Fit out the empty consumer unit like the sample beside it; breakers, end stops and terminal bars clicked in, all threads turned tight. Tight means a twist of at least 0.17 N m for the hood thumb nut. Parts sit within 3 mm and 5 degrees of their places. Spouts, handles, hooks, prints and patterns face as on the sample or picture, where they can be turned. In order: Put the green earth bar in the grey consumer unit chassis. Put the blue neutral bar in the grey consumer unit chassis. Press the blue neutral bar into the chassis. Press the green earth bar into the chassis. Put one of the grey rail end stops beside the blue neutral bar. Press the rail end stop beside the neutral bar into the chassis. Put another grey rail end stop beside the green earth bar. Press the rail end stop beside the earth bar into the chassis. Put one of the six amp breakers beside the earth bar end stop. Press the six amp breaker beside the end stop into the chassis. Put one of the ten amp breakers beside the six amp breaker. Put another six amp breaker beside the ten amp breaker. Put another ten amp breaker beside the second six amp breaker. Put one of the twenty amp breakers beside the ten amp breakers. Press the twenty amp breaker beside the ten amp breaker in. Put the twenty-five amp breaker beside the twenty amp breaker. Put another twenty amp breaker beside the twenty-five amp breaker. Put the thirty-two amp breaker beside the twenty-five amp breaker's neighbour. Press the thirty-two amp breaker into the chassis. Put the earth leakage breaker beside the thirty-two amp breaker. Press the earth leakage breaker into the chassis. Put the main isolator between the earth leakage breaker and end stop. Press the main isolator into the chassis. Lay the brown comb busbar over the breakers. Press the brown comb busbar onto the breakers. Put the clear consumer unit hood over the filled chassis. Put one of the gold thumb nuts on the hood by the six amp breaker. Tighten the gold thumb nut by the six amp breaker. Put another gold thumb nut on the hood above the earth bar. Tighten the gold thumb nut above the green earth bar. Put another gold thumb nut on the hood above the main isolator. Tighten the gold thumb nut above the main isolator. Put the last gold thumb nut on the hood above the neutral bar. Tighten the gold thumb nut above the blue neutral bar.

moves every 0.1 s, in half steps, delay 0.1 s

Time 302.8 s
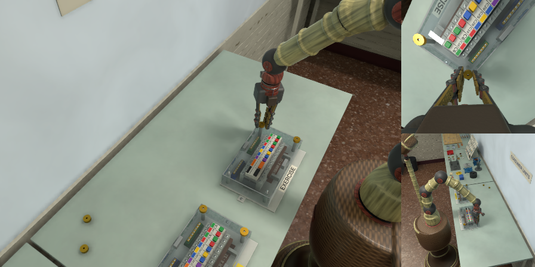C548 R561723469500600500400500496023e613581416

R502496499501612502500
R502496499498612501500
R502496499498612501500
R502496499499612503500
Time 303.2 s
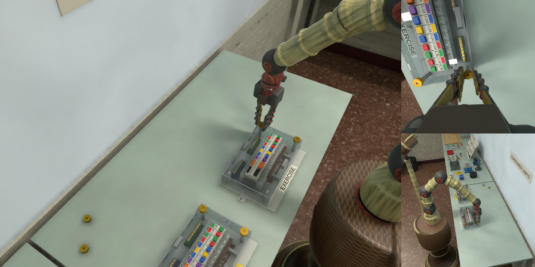C548 R561723469500600500430500571023e613581416

R502496499501610502500
R502496499500610500500
R502496499498612501500
R502496499499612503500
